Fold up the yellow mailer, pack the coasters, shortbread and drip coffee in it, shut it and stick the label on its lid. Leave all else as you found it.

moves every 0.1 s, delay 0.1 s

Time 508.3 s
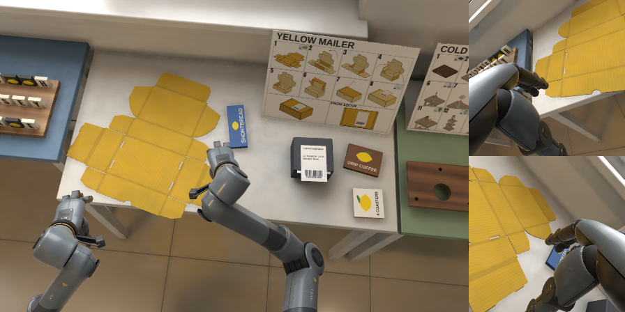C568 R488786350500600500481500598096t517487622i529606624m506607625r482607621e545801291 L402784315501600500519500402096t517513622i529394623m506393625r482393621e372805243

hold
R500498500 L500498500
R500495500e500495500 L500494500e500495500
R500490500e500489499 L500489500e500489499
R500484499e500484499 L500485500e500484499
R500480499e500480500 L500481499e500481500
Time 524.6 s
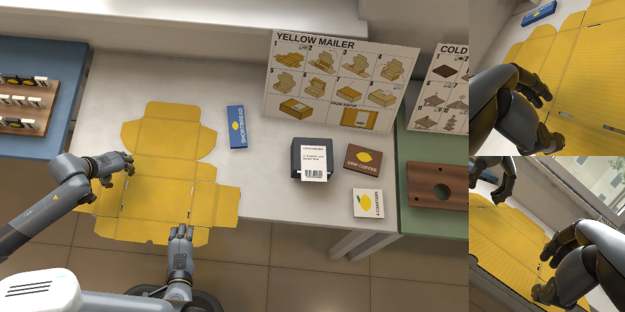C568 R460815307501585553500447585035t517521623i526572624m506572624r485573621e525766205 L414814355498600496423496436050t517486624i527420625m506419624r484420621e336766275

R483526497512499501500 L515500499501518499500
R489516505507499500500 L515500499501518498500
R495506511502499500500 L516500499501518498500
R498501514 L515502499501518499500
R499500514 L515504498501518499500
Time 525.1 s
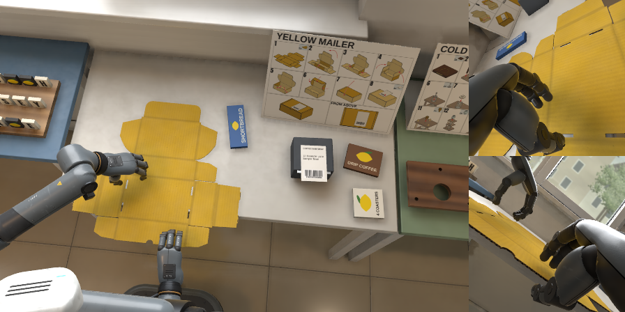C568 R452824308500574567500433574035t517521623i526572625m506572624r485573621e522772212 L422814355499600499406499467050t517486624i527420625m506419624r484420621e337763284

R500500509500500500500 L513509497500516499500
L510515497500513500500
L506515498500507500500
R500499499 L502513498
R500494500 L500511500
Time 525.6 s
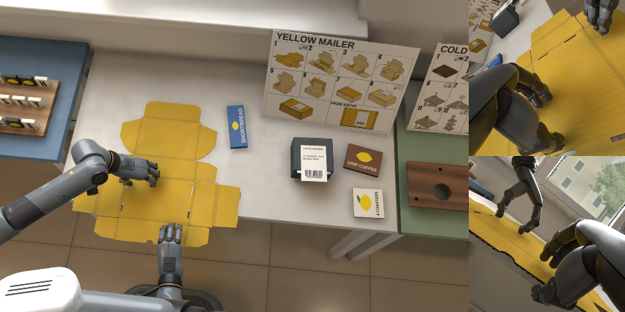C568 R452824312500574567500433574035t517521623i526572625m506572624r485573621e521774214 L429820354500600500400500493050t517486624i527420625m506420624r484420621e342763291

R500488502499500500500 L499514500
R501485504496500500500
R500485506493500500500 L498515500
R500485509491500500500t500503500
R501485510490500500500 Lm500499501
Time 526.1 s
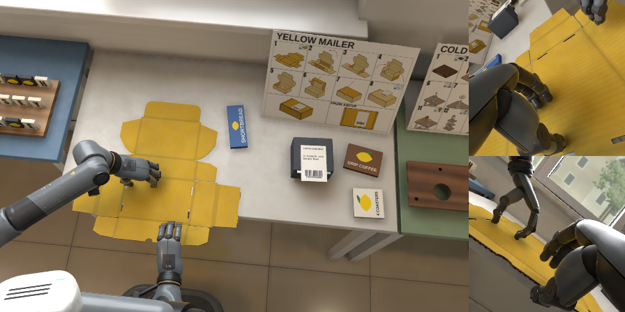C568 R452818312500578563500437578038t517518624i526572625m506572625r485573621e520772211 L429820354500600500400500493050t517488623i526422624m506421624r484420621e343763291

R501485512489500500500t500506500 Lt499497500i500497501
R501486514489500500500t500507500 Lm500498501
R501488515489500500500t500508499 Li500496501
R501491516489500500500
R502493517489500500500t501509499 Lt499496501
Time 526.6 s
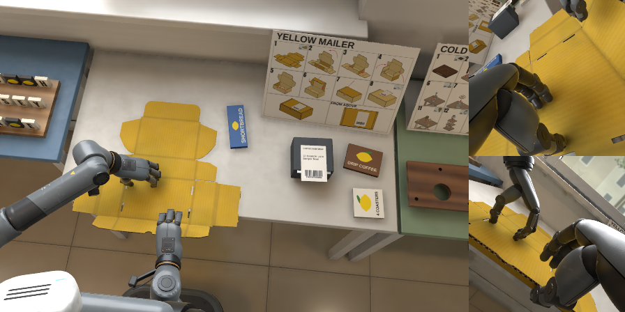C568 R452812318499589546500454589039t516517624i526572625m506572624r485573621e512774208 L429820354500600500400500493050t517488623i526422625m506421624r484420621e343763291

R502494518489500499500t501509499 Lt498496501i500496501m500498501
R501496519490500499500t502510499 Li500496501
R501498520490500500500
R502500520489501500500t502510499 Li500496500
R501502520489501500500 Lm500498500
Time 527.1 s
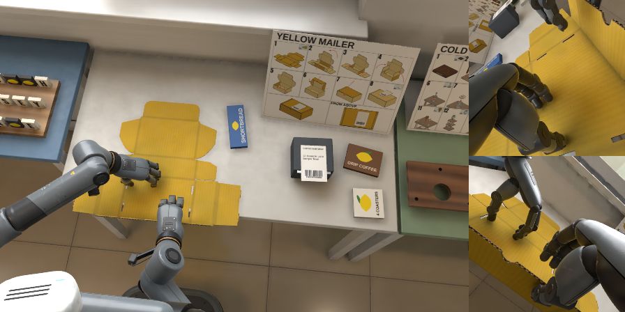C568 R453809325499596528499472596036t516520624i526572625m506572624r485573621e507780217 L429820354500600501400500492050t518487624i526421625m506420625r484420621e343763291

R501504519490500499500 Lt498497499
R501506519491500499500 Li500496500
R501507517493500500500t502507498 Lt497497499
R501508515494500500500
R502508514t503506498 Lt497496500
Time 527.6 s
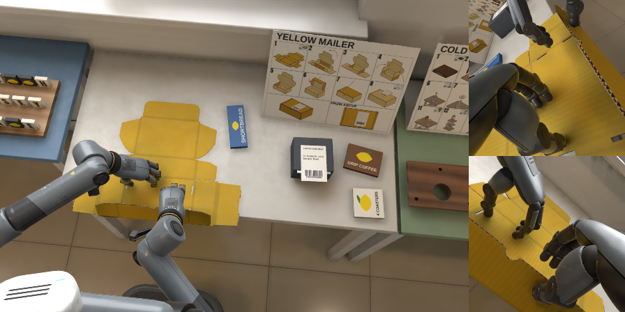C568 R454811333499599511499489599033t516523624i526572625m506572625r485573621e501784230 L429820354500600500400500492050t518487623i527420625m506420624r484420621e343763291

R502508512498501500500t503505499
R501506509 Li500496501
hold
Rt502505500 Lt497496500
hold
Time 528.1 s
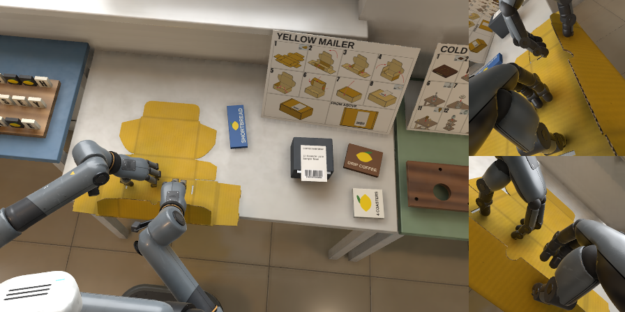C568 R454813337499600507499493600033t517522623i526572625m506572625r485573621e500785234 L429820354500600500400500492050t517487623i527420625m506419624r484420621e343763291

R501502502t501501500i500498500m500497500r500497500 Li500495500
R499501494496500499500t500499500i500496500m500495500r500495500e506500503
R496501486493500499500i500496500m500495500r500495500e505499501 Lt496496500m500499501
R496503482495501500500t500499500i500496500m500495500r500495500e502499492
R496504480498501500500i500496500m500495500r500495500e502498485 Lm500500501
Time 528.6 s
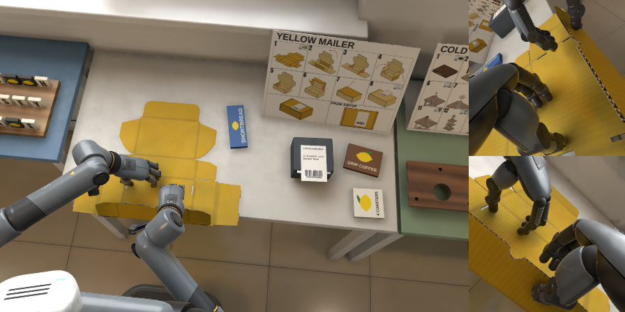C568 R452812332499600501499499600031t517521623i526569624m506568625r486568621e501785235 L429820354500600500400500492051t517487624i527420625m506419624r484420621e343763291

R497505481i500496500m500495500r500495500 L498515499t496495500
R497504485i500496500m500495500r500495500 L498513500
R498504490i500496500m500495500r500495500 L496501503499498500500
R499503495i500496500m500495500r500494500 L495487507499496500500
R499502497i500495500m500495500r500494500 L495474511500495500500t500501500i500501500m500501500
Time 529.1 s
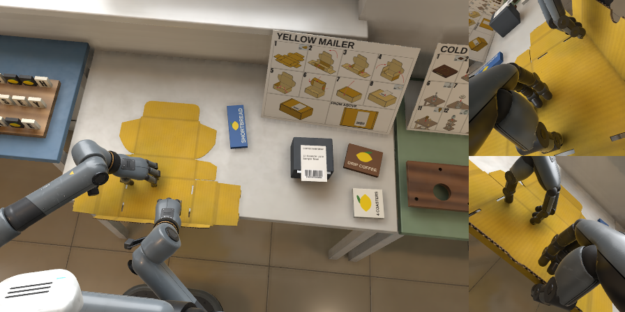C568 R451814323500600501500499600024t517521623i525563625m506560625r486561621e502783227 L428819354500600500401500490049t514483624i527416625m506419625r484420621e342763291

R499502498i500495500m500495500r501494500 L496467510501494500500t503503500i500504500
R500502499i500495500m500495500r501494500 L496467508500494500500t503504500m500501499
R500502500t500499500i500495500m500495500 L496468509500494500500
Ri500495500 L495468510500494500500
Ri500495500 L496470509500495500500
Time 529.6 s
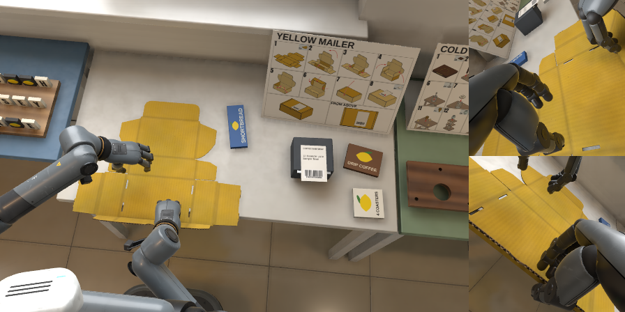C568 R451815322500600500500500600017t517521623i524556625m506553625r487552621e503783226 L426802360500600500402500479050t516486624i527420625m506420624r484420621e339759293

Rt501512498i500495498m500497498 L498482505
Rt500505500i500498500m500499500
Rt500508500i500499500 L500500501
Rt500505501m500501501
hold
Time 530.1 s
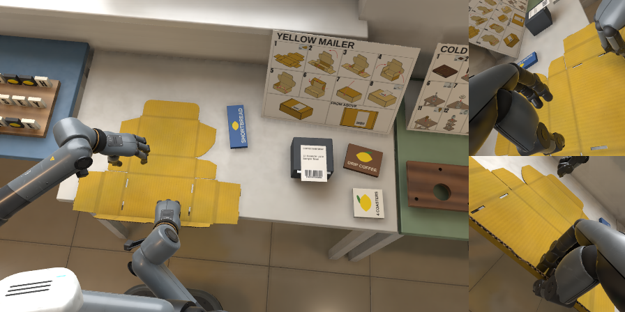C568 R451815322500600500500500600007t517528623i524551625m506551625r487552621e503783226 L425795362500600500403500476050t516486624i527420625m506420624r484420621e338756295

Rt500508499i500496499m500498499r500497500
Rt502521493i499487494m500493496r500496500
Rt504533485i498479489m500489494
Rt505533483i498477487m500488493
Rt505533484i498477488m500487494
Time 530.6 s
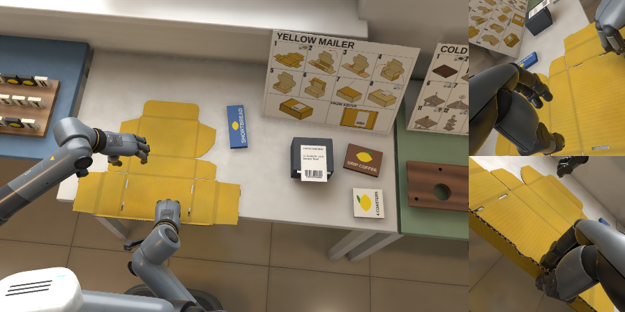C568 R451815323500600501500499600000t517535622i524550624m506549624r487549621e503783226 L425795362500600500403500476050t516486624i527420625m506420624r484420621e338756295

Ri498476488r500499499
Rr501493497
Rm500488493
hold
Rt505534483r500497498
Lt500502500i500498500m500502499
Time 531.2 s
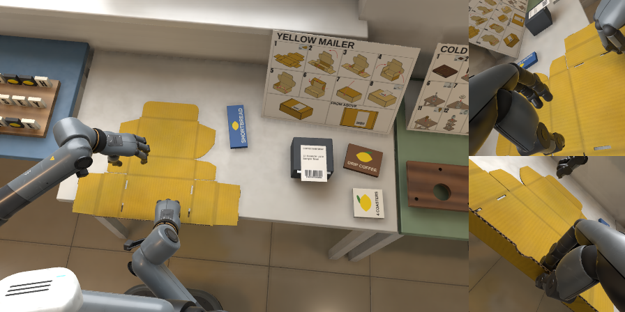C568 R451815323500600501500499600000t517535622i524549624m506548624r488546621e503783226 L425795362500600500403500476050t516486624i527420625m506420624r484420621e338756295

Lt500509501i501490501m500516492r501509498
Lt500518500i502481500m500531474r502527484
Lt501523499i502479499m500532458r503539460
Lt501518498i502485498m500520464r502530454
Lm500506477r500513466
Lt500504499m500501491
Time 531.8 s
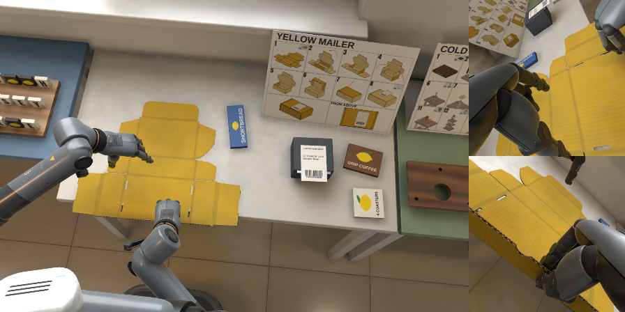C568 R451815323499600501500499600000t517535622i524549624m506548624r487546620e503783226 L425795362500600500403500476067t517509623i529397624m506455585r487458585e338756295

Lm500500495r500501494
Lr500499495
L496501508499496501500t500489502i500505501
L488502524498488503500t500488502i499511501r500499498
L483503535498484504500t500489501i499511501
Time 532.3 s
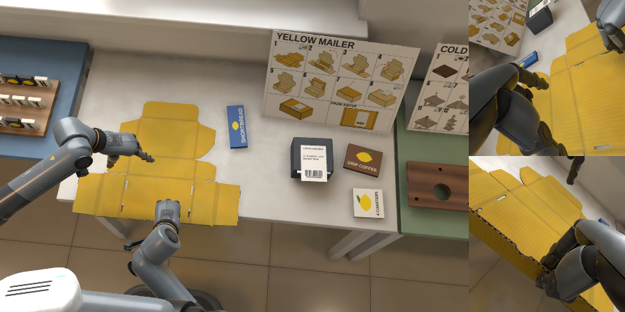C568 R451815323499600501500499600000t517535622i524549624m506548624r487546620e503783226 L424795363499600500404499473069t517511622i529396624m506456575r487460567e339756295

L482503538498483504500t500491499i499512497
R501499500499500501500 L482503538498482504500t500490493i499512491
R501494500499500502500 L482503537498482504500t500488487i499512486
R501490500500499504500 L481503537498482505500t500488487i499509490
R501489499500499505500 L482503537498482505500t500492499i500506500m500500499r500500499
